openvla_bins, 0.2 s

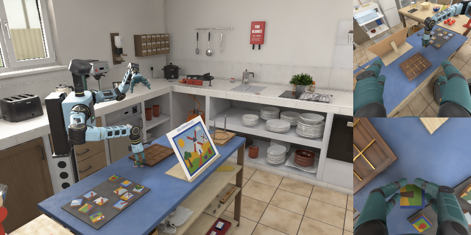R -217 268 1595, 16 90 40, 28 35 -90, 12, tips 19 -16 129, 19 12 128, -19 34 131, -19 -32 131. L -265 -216 1919, 31 79 -54, -95 24 -21, 112, tips 19 66 131, 19 -66 131, -19 -66 131, -19 66 131. Base. Camera 848, -2 -95 -32

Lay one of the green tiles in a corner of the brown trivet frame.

141 121 152 125 100 122 26 128 128 128 128 128 128 128 128 128 128 128 128 128 128 128 128 128 128 255 128 128 128 128 128 128 128 128 128 128 128 128 128 128 128
